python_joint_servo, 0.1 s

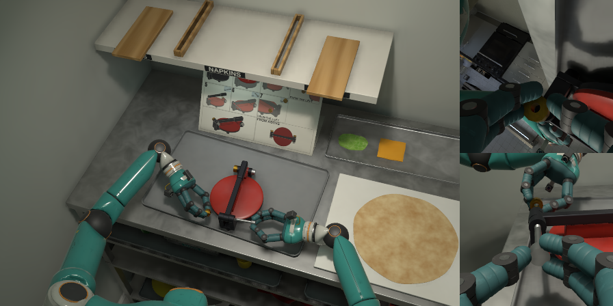R joints 49 46 -37 84 137 -60 7, 490 -54 76, -4 99 -16, 100 4 0, 6, tips 0 -12 145, 12 11 146, -12 12 146. L joints 64 36 -29 58 116 -105 -144, 485 111 71, -46 -77 -44, 84 -21 -51, 10, tips 0 18 145, 12 -3 145, -12 -17 147. Torso joints 474. Base. Camera -219 -333 1374, 56 27 -78, 34 -94 -7
right.servo_j([0.851, 0.810, -0.647, 1.460, 2.387, -1.047, 0.125])
right.gripper.move(0.006)
right.move_thumb(0.000, -0.012, 0.145)
right.move_index(0.012, 0.011, 0.146)
right.move_middle(-0.012, 0.012, 0.146)
left.servo_j([1.111, 0.636, -0.501, 1.004, 2.027, -1.824, -2.520])
left.gripper.move(0.010)
left.move_thumb(0.000, 0.018, 0.145)
left.move_index(0.012, -0.003, 0.145)
left.move_middle(-0.012, -0.017, 0.147)
torso.move(0.474)
base.move(0.000, 0.000, 0.000)

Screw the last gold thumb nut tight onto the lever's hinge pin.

right.servo_j([0.877, 0.821, -0.667, 1.466, 2.366, -1.045, 0.155])
right.gripper.move(0.000)
right.move_thumb(0.000, 0.002, 0.139)
right.move_index(0.012, 0.000, 0.141)
right.move_middle(-0.012, -0.001, 0.140)
left.gripper.move(0.000)
left.move_thumb(0.000, 0.014, 0.144)
left.move_middle(-0.012, -0.012, 0.144)
